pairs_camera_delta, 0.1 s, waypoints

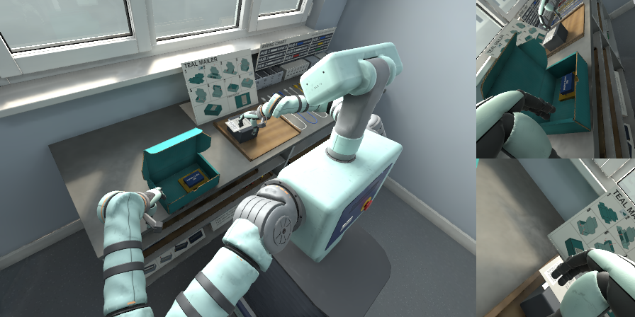R 40 -131 1039, -14 65 75, -76 -56 34, 58, tips 13 4 105, 18 74 105, 3 74 105. L -246 156 701, -14 65 75, -18 73 -66, 81, tips 13 11 103, 18 -89 104, 3 -89 105. Base. Camera 1537, 14 -65 -75

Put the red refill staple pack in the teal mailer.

R: position x=+32 y=-61 z=+52 rotation rx=+0.5 ry=-2.6 rz=-3.1 grip=+1 thumb thumb_x=+0 thumb_y=+0 thumb_z=+0 index index_x=+0 index_y=-1 index_z=+0 middle middle_x=+0 middle_y=+0 middle_z=+0 | L: position x=+0 y=+0 z=+0 rotation rx=-0.1 ry=+0.0 rz=+0.0 grip=-1 thumb thumb_x=+0 thumb_y=+0 thumb_z=+0 index index_x=+0 index_y=+0 index_z=+0 middle middle_x=+0 middle_y=+0 middle_z=+1 | base forward=+0 left=-1 turn_left=+0.0
